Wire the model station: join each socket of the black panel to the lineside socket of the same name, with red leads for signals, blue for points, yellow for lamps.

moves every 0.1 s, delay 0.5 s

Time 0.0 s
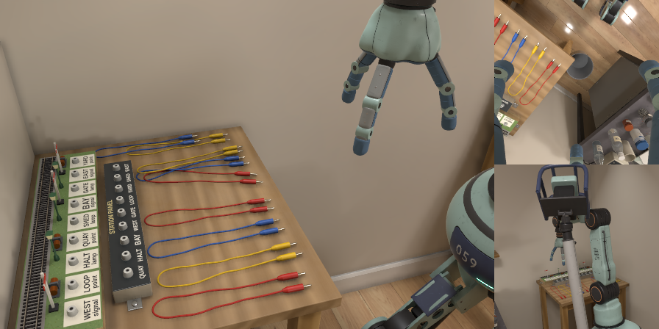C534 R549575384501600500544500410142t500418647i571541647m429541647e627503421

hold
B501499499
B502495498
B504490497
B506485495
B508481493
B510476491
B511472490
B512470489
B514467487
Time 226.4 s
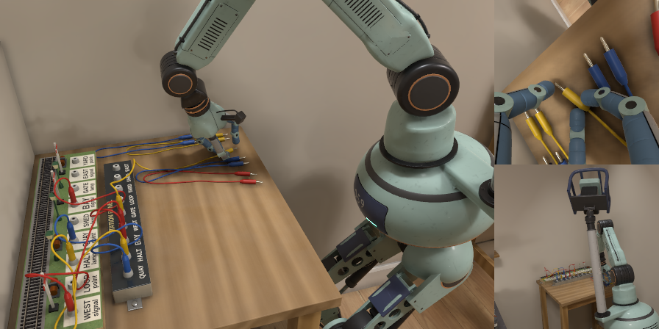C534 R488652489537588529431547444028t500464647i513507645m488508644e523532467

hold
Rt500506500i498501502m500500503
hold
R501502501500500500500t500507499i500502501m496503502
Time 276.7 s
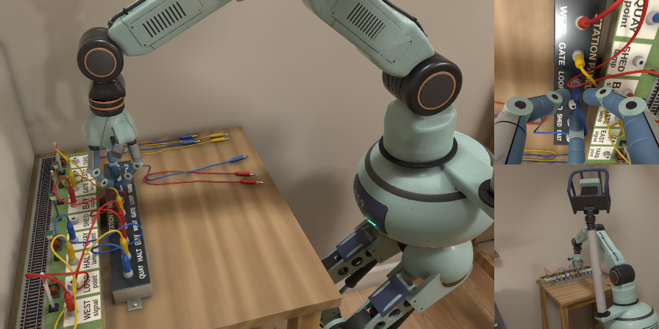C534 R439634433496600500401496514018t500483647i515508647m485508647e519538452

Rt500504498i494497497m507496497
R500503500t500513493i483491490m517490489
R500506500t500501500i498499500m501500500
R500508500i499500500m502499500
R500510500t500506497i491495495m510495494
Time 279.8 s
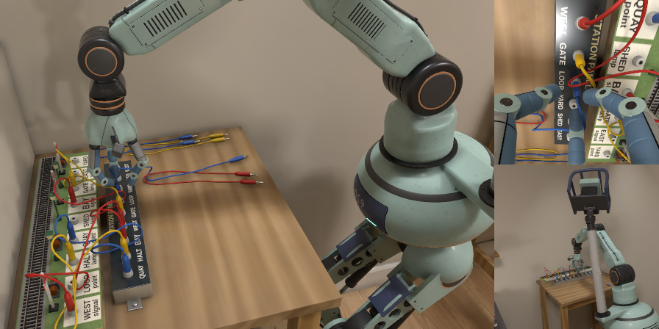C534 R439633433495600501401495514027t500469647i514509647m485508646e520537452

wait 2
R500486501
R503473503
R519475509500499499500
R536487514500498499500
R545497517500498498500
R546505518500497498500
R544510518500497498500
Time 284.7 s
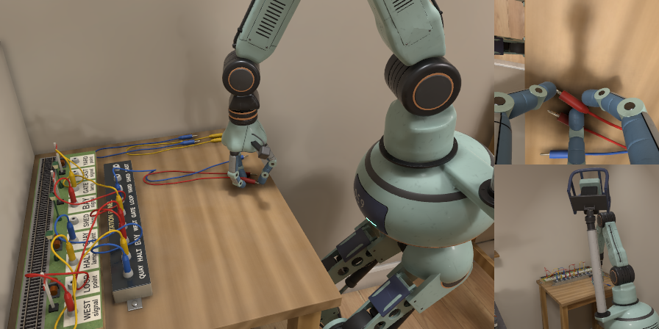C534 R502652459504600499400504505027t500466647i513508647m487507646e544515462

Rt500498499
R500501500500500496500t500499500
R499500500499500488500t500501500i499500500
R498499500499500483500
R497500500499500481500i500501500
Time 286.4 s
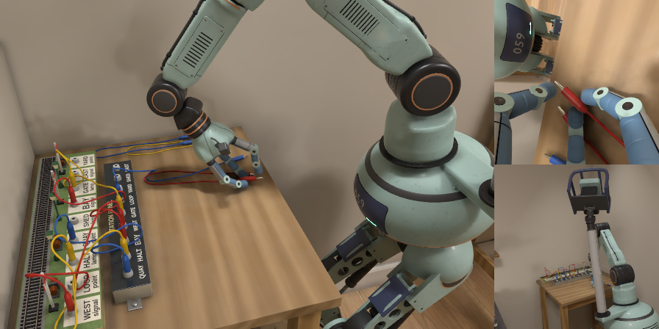C534 R502651459563578496422563504025t500466646i513507647m488505646e517538462

Rt500504500i494499499m503499500
hold
Ri497500499m501500500
Rt500504500
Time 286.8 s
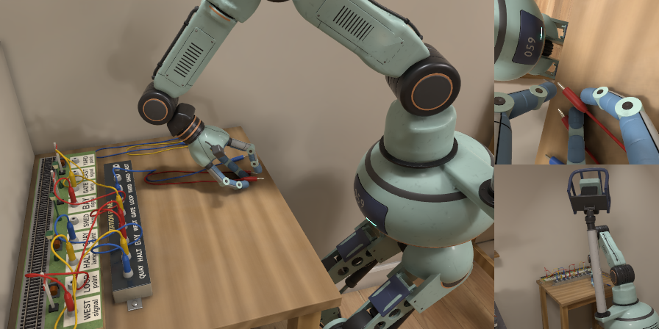C534 R502651459571571496430571504025t500466646i514506648m488506647e514542462

Rt500504501
hold
Rt500504500
Rt500506500
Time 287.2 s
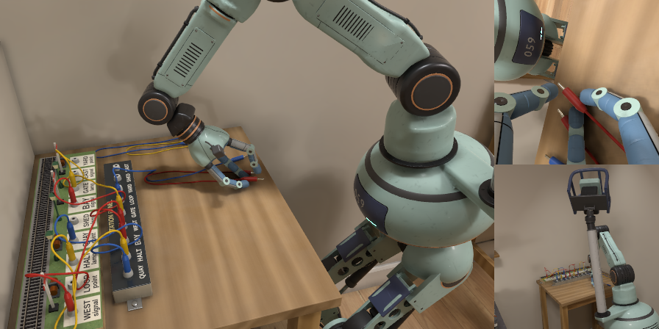C534 R502651459571571496429571504022t500469646i512506648m488506647e514542463

hold
Rt500505500
Rt500505500
Rt500505500
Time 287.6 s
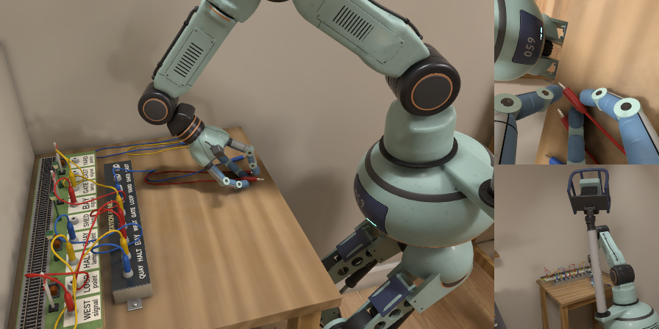C534 R502651459571571496429571504020t500473647i512506647m488506647e514542463

Rt500505500
Rt500505500
Rt500505500
Rt500502500i498499499m503499499
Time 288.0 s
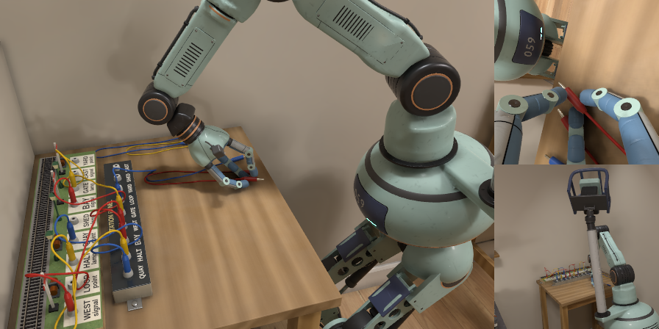C534 R502651459571571496429571504016t500479647i512506647m488506647e514542463

Rt500504497i492496496m508496496
Rt500507496i487493493m513493493
R500500500500500501500t500509495i484492491m516492491
R501499500500500504500
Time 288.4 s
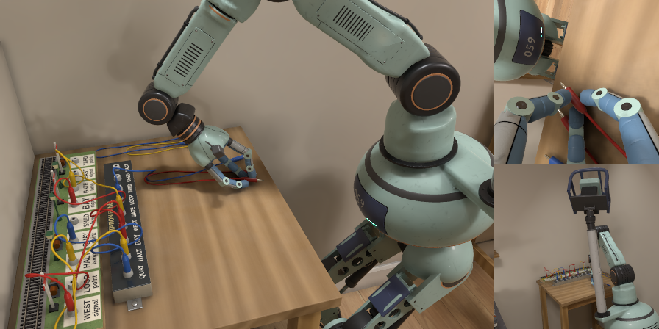C534 R502651459571571496429571504012t500485647i512506647m488506647e514542463

R502498499500500508500
R502497499501500511500
R503497500501500513500m515494492
R504496500501500515500
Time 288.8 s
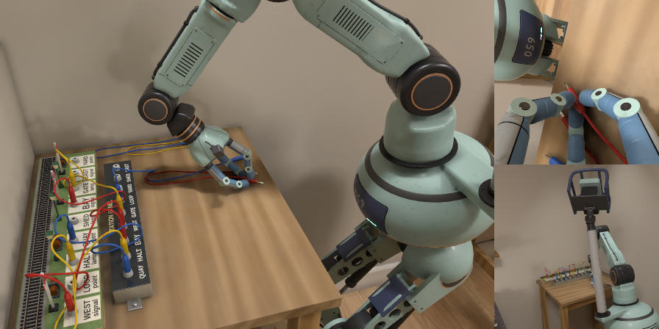C534 R502651459571571496429571504007t500489645i511505647m489505647e514542463

R505494500501500516500i485494491
R506492499501500516500
R505491499501500516500
R505488500501500517500
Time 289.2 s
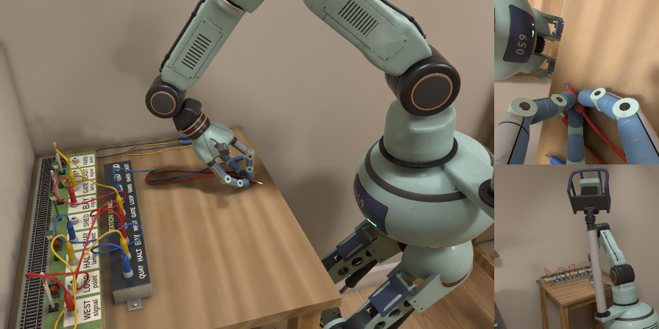C534 R502651459563578497422563504006t500489645i511505646m490504646e519536462

R505486500501500517500
R504486499501500518500
R503487499501500517500t500506497m516495491
R502492500501500509500
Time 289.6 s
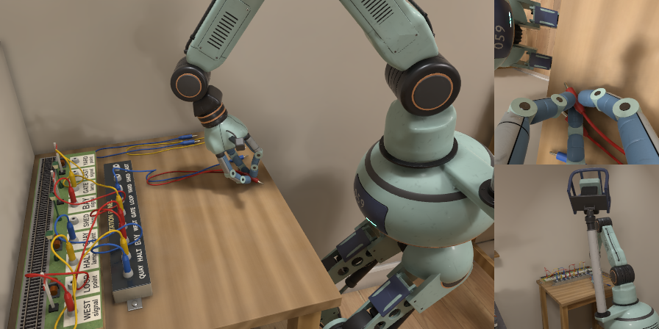C534 R503649459546589497411546504006t500490645i511505646m490504647e531524462

R500498500500500502500
hold
Ri484495491
hold
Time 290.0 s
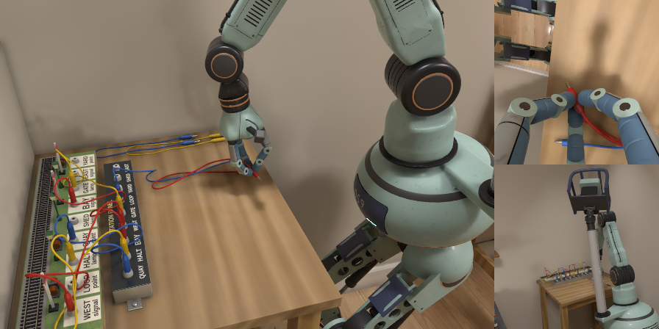C534 R505644459521598499402521505006t500490645i510505646m489504647e547513462

R493498501500499502500
R480494502501497506500
R468491504501495509500
R461489504500493511500
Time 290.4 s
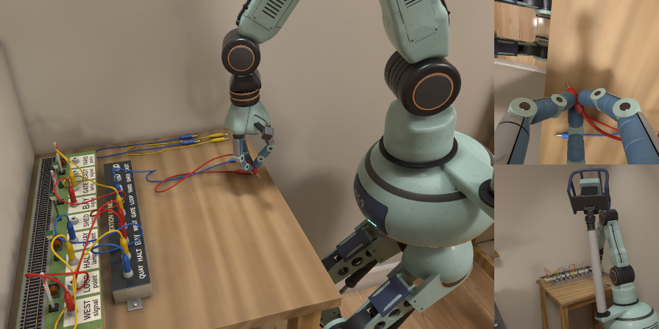C534 R505642459509600499401509505006t500489645i511505646m490505646e553511462

R456488505500493513500
R455487505500493513500
R456487505500492513500
R454488505499492513500
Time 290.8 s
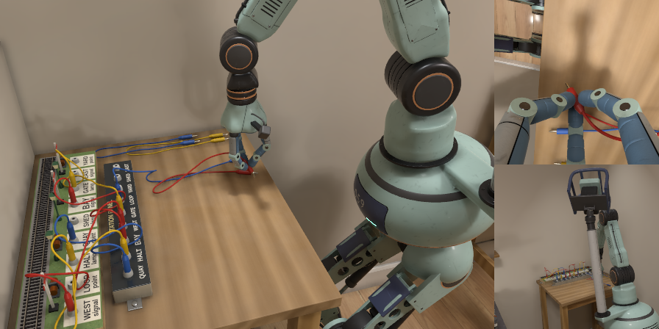C534 R501641459505600500400505503006t500489645i510505646m490505646e553511463

R455489505499492513500
R456489505499492513500
R454490504498493514500
R454492503497493513500
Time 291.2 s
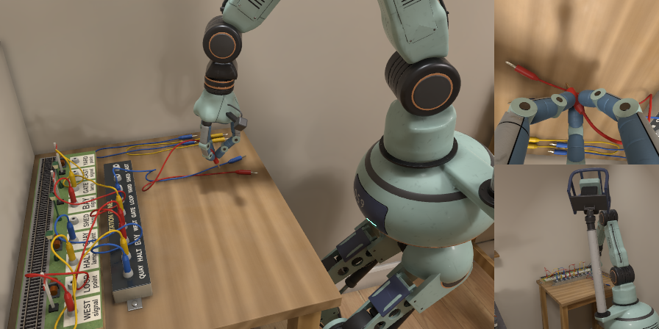C534 R485636461490599499401490494006t500489645i510505646m490505646e551512463

R454494502498494511500t500505498i484495491m517496491
R455497501499496508500
R460502499499497505500
R468506498
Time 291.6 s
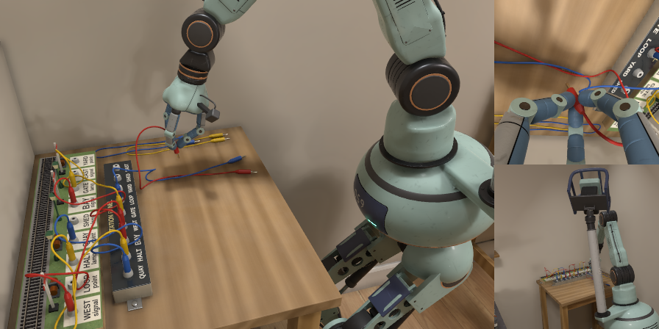C534 R461630463469595495407469481006t500489645i510505646m490505646e546514464

R479509499
R491513499
R498511499
R500506499
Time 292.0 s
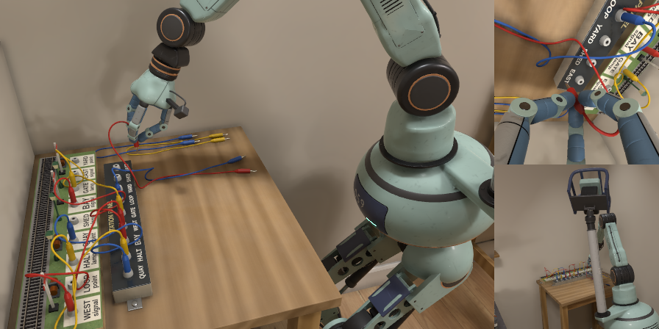C534 R441628463456589489415455474006t500489645i510505646m490505646e537519466

hold
hold
hold
hold
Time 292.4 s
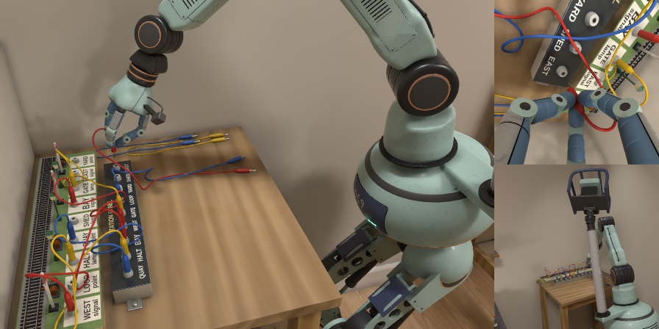C534 R431632463455588487416453474006t500489645i510505646m490505646e529525467

R501503499500500499500
R501506498500500498500
R500506498
R500505499
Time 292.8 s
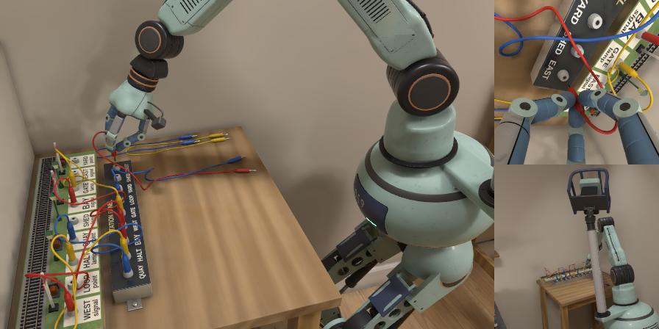C534 R431633462454588487416453474006t500489645i510505646m490505646e529526467

R500503500t500504498i483496491
R499502500
R498502500
R498502501
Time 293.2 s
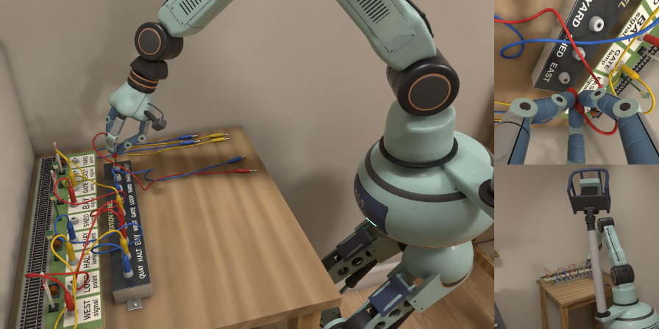C534 R431634462455589487416454474006t500489645i510505646m490505646e528527466

R500502501m517495490
R501502500
hold
hold
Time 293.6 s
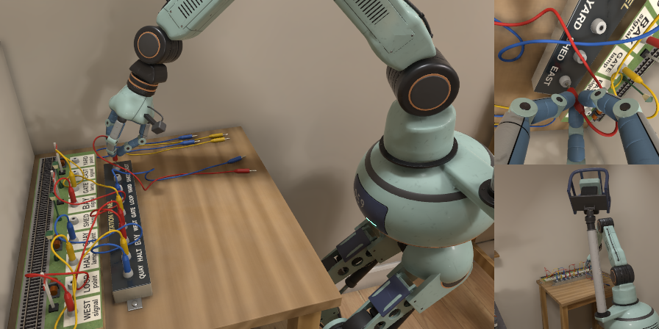C534 R431636462456589487415454474006t500489645i510505646m490505646e527527466

hold
R500503500
R500505500t500503498
R500506500
